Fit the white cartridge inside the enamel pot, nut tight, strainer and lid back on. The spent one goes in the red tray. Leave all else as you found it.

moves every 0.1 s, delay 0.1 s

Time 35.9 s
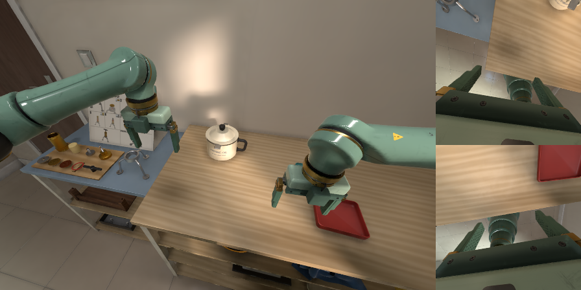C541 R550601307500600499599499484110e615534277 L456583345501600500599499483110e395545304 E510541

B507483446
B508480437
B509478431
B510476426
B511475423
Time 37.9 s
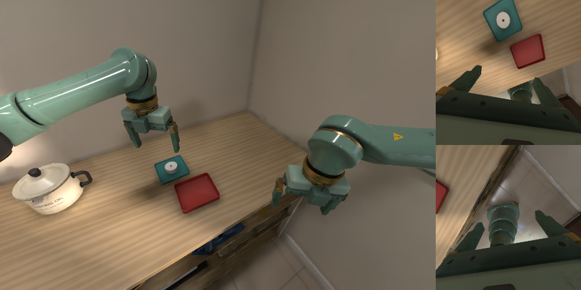C541 R550601307500600499599500484110e616534276 L456583345501600500599499483110e396544306 E510541

hold
L489501499500498500460
L476502499500495501460
L461504499500491500460
L450505498500488500476
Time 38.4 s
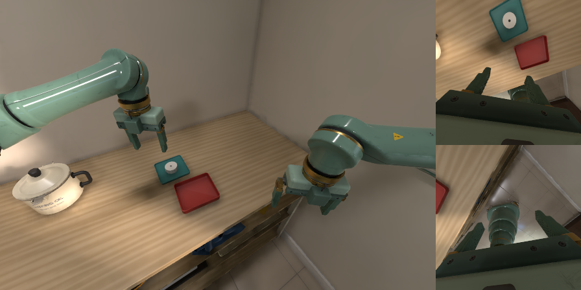C541 R550601307500600499599500484110e616534276 L449583345500600500599500489066e393545304 E510541

L442506498500487500500
L440506498500487500500
L440507498500486501500
L440507498500486501500
L439506498500487501500
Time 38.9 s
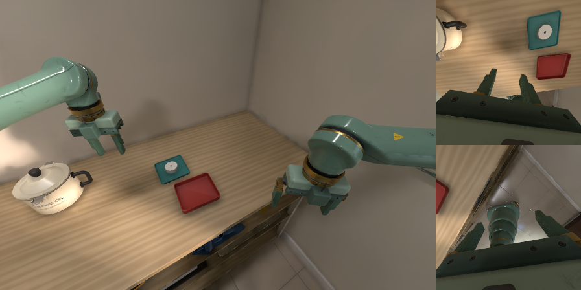C541 R550601307500600499599500484110e616534276 L418587345500600500599500514050e377545287 E510541

L439506498500486500500
L439506498500486500500
L440507499500486501500
L441506499500486501500
L440506499500487501500
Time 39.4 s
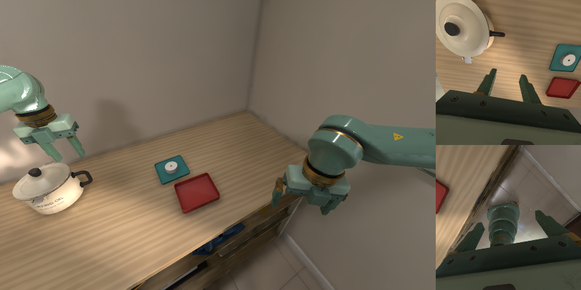C541 R550601307500600499599500484110e616534276 L385591344500600500592500539050e369544274 E510541

L441506498500487501500
L443506498500487501500
L451505499501489501500
L460504500501491501500
L472503500500493501500
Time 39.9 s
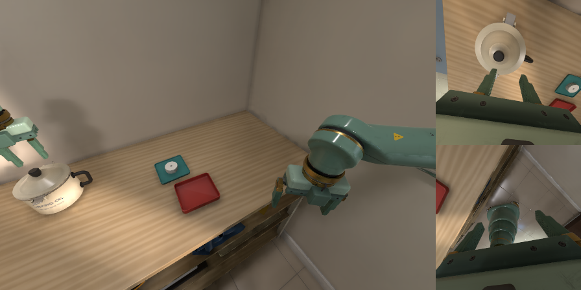C541 R550601307500600499599500484110e616534276 L355595343500600500581500559050e368544271 E510541

L482502500500496501500
L492501500
L498500500
hold
L501499500500499500500
hold
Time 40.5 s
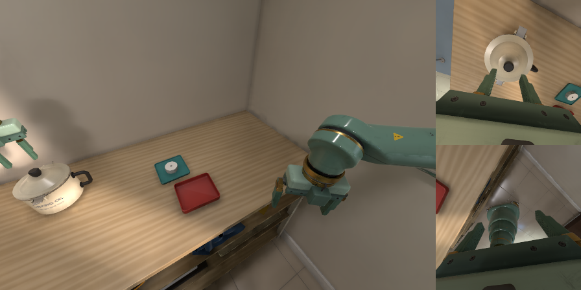C541 R550601307500600499599500484110e616534276 L348596343500600500578500563050e369545274 E510541

hold
hold
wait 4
E508500
E532501
L500499500 E565502
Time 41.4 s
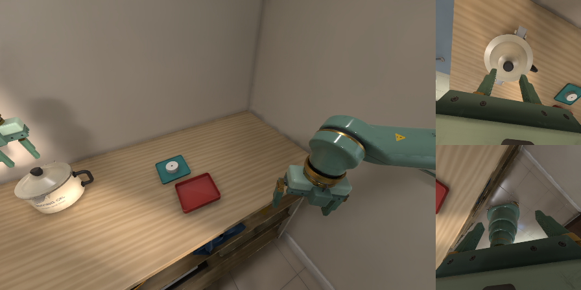C541 R551601306500600499598500482110e616534274 L351595346500600500578500562050e370545276 E511541

E595503
E612503
E611503
E591503
E557502
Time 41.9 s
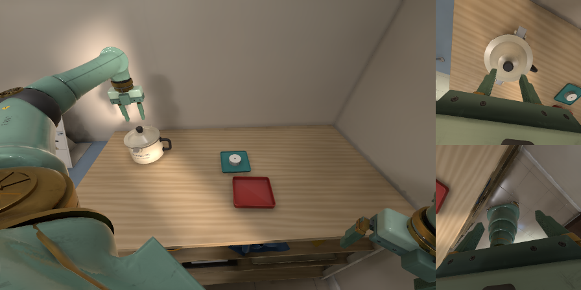C541 R581600272500600499577500436110e622533212 L425595405500600500599500516050e408545334 E540542

hold
hold
hold
hold
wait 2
L500510500
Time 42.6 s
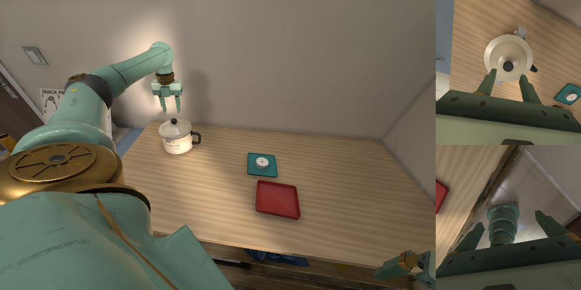C542 R586600260500600499567500426110e618533194 L451595414500600500600500502050e424544346 E548542

L500521500
L500528501
L499528501
L500522500
L500514499
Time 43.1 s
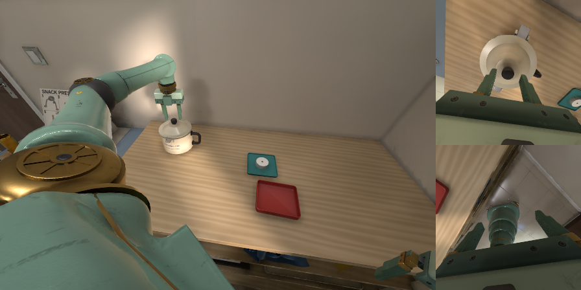C542 R586600260500600499567500426110e618533194 L451606414500600500600500502050e425547346 E548542

L499507499
L499502499501501500465
L500499500
L500499500500500499500
hold
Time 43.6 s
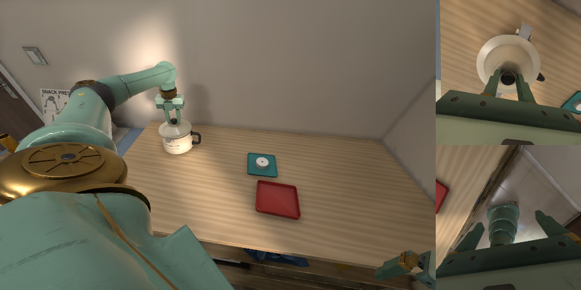C542 R586600260500600499567500426110e618533194 L451610414499600501600500501027e424548346 E548542

L500498499
L500494499
L499487499500500500500
L497479496500502500500
L493474490500506500500
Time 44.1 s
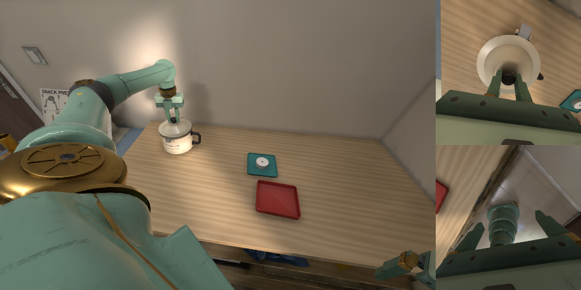C542 R586600260500600499567500426110e618533194 L451608414500600500600500501027e424547346 E548542

L483480477500513500500
L475490465499519500500
L469497458499523500500
L467500455499525500500
L468501454499526500500e465480462
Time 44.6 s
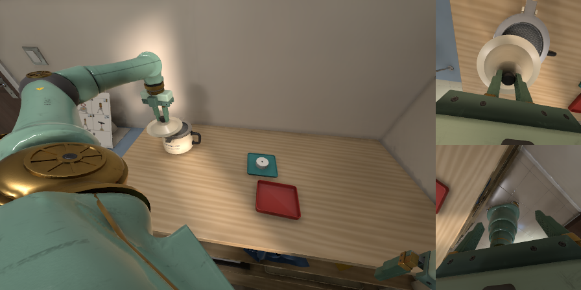C542 R586600260500600499567500426110e618533194 L441600401500600501597500474027e408539335 E548542

L468501455498525500500
L470505458498523499500
L474512463499520499500
L482530475499514500500
L490547487499508500500
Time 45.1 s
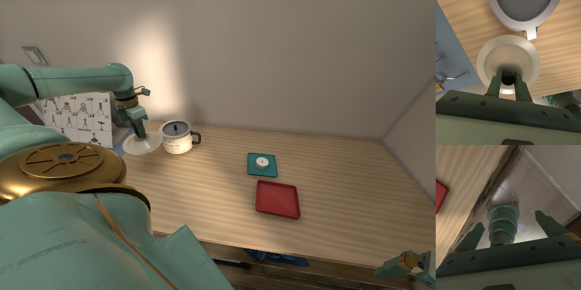C542 R586600260500600499567500426110e618533195 L425603379501600501577500436027e393530315 E548542

L496553495
L499550499e506514513
L499540499
L500530499
L500520499
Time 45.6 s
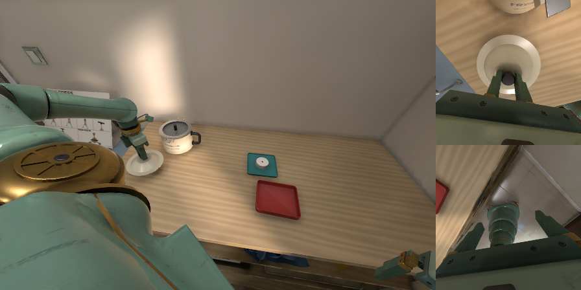C542 R586600260500600499567500426110e618533194 L422629375501600499572499430027e395536319 E548542

L500513500
hold
hold
L499500499500500500500
hold
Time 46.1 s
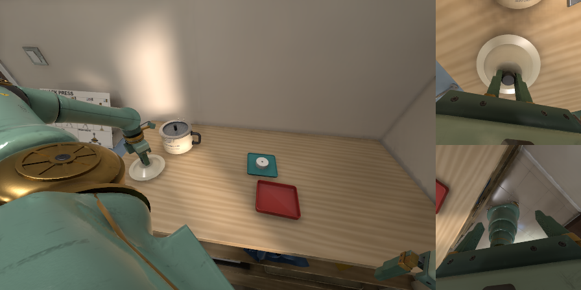C542 R586600260500600499567500426110e618533195 L422635375500600500572500430027e396537322 E548542

hold
L500501500500500500515
hold
hold
hold
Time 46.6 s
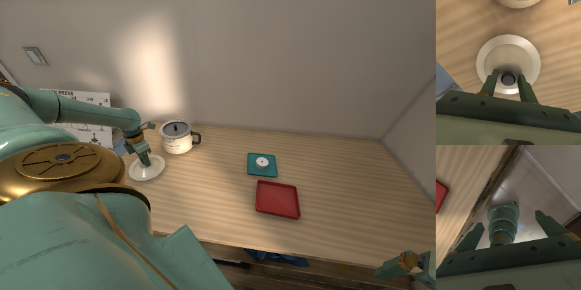C542 R586600260500600499567500426110e618533195 L422636375500600500572500430042e396537322 E548542

L500497499
L500488499
L500476500
L501462501500501500500
L503453504500504500500e492493486
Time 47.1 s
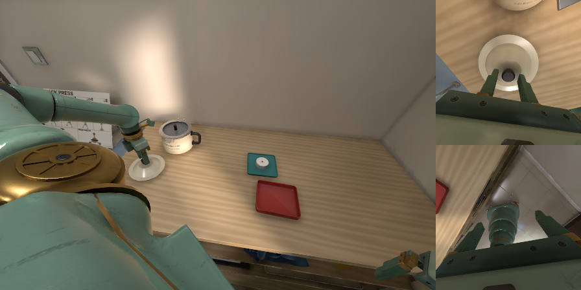C542 R586600260500600499567500426110e618533194 L422630375500600501572500430042e395535320 E548542

L508458511499511500500e497499495
L514469519499519500500
L519481526499527500500
L522489530500532500494
L524493532500533500500
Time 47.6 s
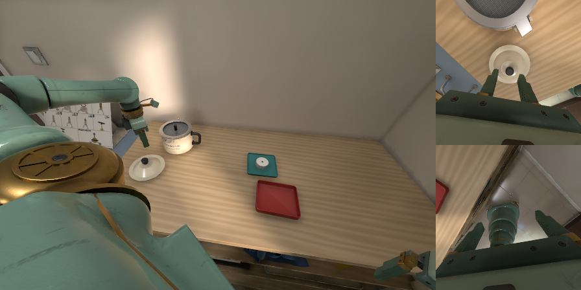C542 R586600260500600499567500426110e618533195 L428612383500600500550500414042e395535321 E548542

L524494532500534500500
L524495532500534500500
L523495532501533500500
L523495532501533500500
L522495530501532500500
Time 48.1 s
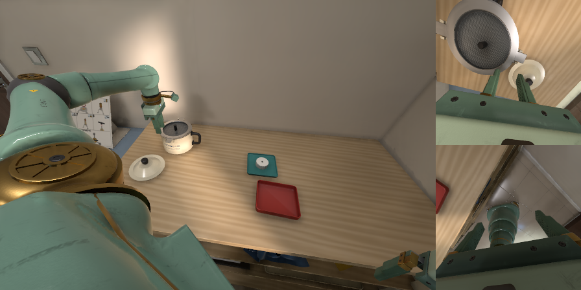C542 R586600260500600499567500426110e618533194 L440608400500600499490499401036e408541335 E548542

L520495526501527500500
L516496521501522500500
L511497515501516500500
L507498510501510500500
L503499505501505500500
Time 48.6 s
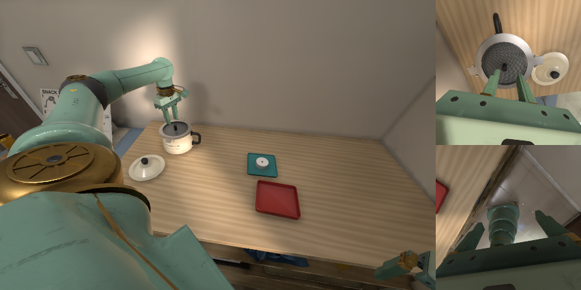C542 R586600260500600499567500426110e618533194 L450606412500600500446500416036e422545345 E548542

hold
hold
hold
hold
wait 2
L500509500
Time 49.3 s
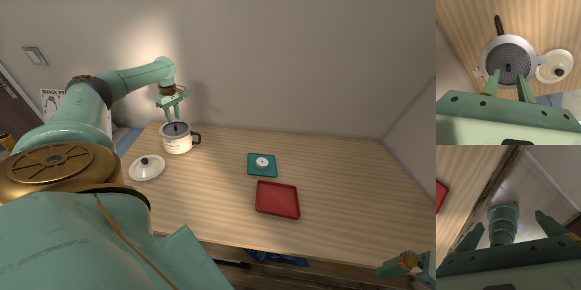C542 R586600260500600499567500426110e618533194 L451606414500600500442501419036e424545346 E548542

L499518501499500501500
L499523501
L500523500
L500518500
L500512499
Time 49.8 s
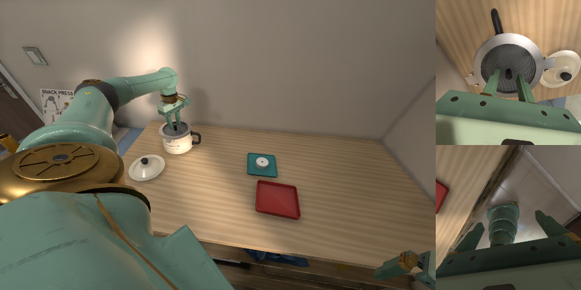C542 R586600260500600499567500426110e618533194 L451617414499600499442499419036e426548347 E548542

L500506499
L500501500500500500464
L500499500
hold
hold
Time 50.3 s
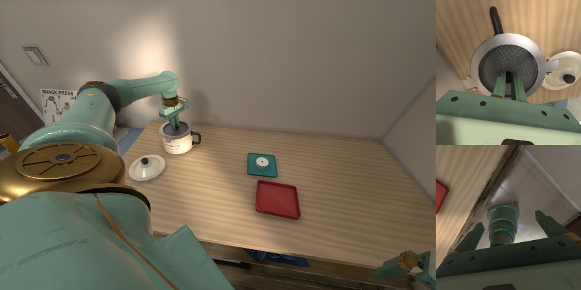C542 R586600260500600499567500426110e618533195 L451619414500600499442499419013e427549347 E548542

hold
L500495500
L500488499
L502480497
L507476493500502500500
L520480483500505500500
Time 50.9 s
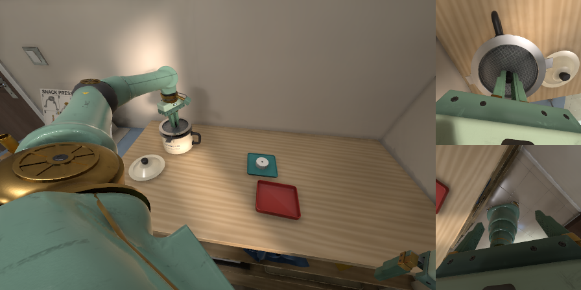C542 R586600260500600499567500426110e618533194 L452613413500600500442499419013e426548347 E548542

L533487473500508500500
L542493466500509500500
L545498463499510499500
L546500462499511499500
L545502462499511499500e506499504
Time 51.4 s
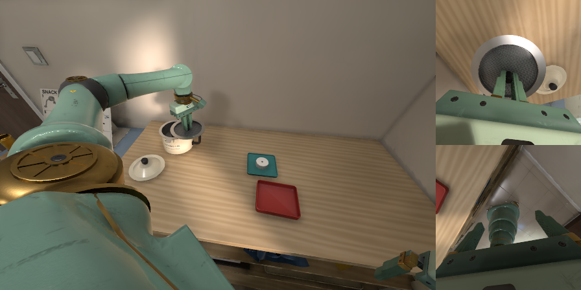C542 R586600260500600499567500426110e618533195 L471608398500600500430500429013e421545344 E548542

L540508465499510500500e511500506
L534516472499508500500
L521535482
L508550492499502499500
L500552498
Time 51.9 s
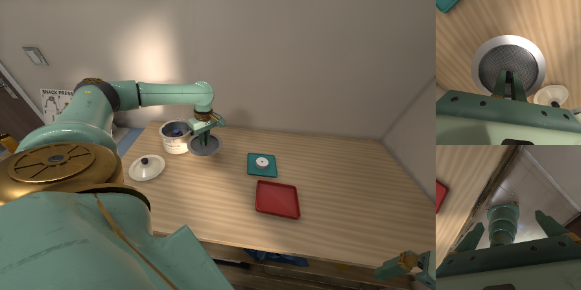C542 R586600260500600499567500426110e618533195 L488619384499600499421499439013e426547347 E548542

L499547500
L499537500501500500500
L499527500
L499518500
L499512500
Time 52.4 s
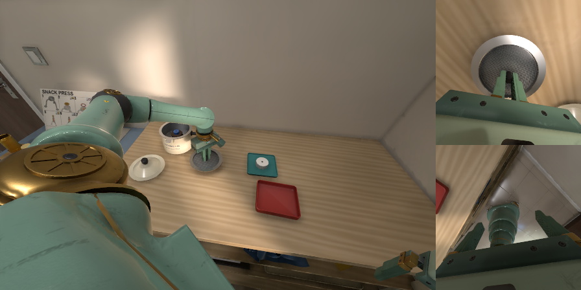C542 R586600260500600499567500426110e618533194 L488640383499600499420499440013e431555348 E548542

L500506500
hold
hold
hold
L500500500500500500500
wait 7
L500500500500500500517
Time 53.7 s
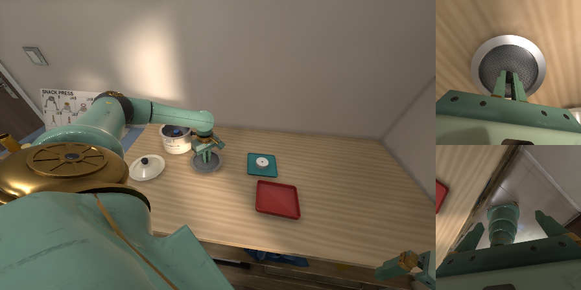C542 R586600260500600499567500426110e618533195 L488642384500600500420500439013e432556348 E548542

hold
hold
hold
L499497499
L500489499
L500478499
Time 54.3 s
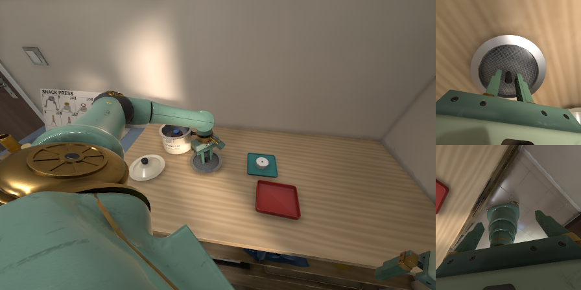C542 R586600260500600499567500426110e618533195 L488642383500600500420500439030e432556348 E548542

L500463499499500501500
L499452501499501501500
L496450504500504500500
L490454509500508500500
L481467516499514500500
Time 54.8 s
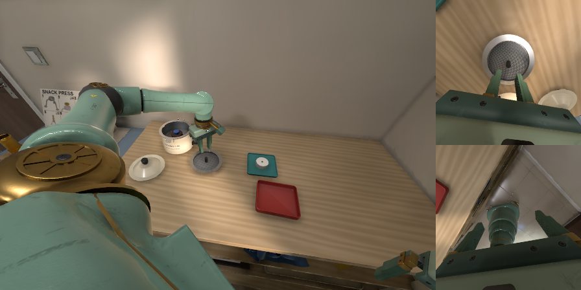C542 R586600260500600499567500426110e618533195 L487622384500600500419500442030e427549347 E548542

L473481522499520500500
L468491526499524500500
L465496528500526500508
L465499528500527500500
L465499528500527500500
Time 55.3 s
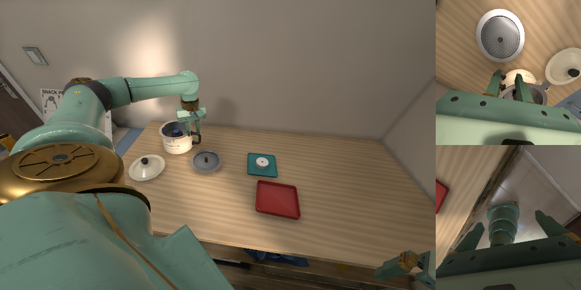C542 R586600260500600499567500426110e618533194 L473612396500600499403500475035e422546345 E548542

L466498527500526500500
L468499526501524500500
L473499522501520500500
L478499517501516500500
L485499513501512501500
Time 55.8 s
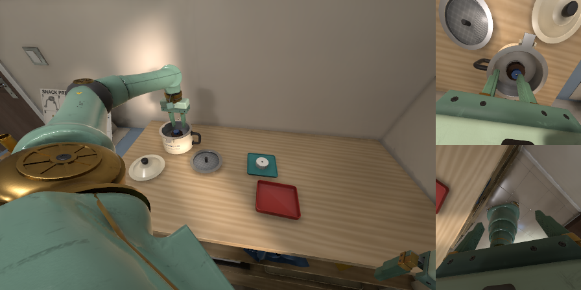C542 R586600260500600499567500426110e618533194 L456612410500600499402501521038e424547346 E548542

L491499508500508501500
L496500504
L498500501
L499499500501500500500
L500499499
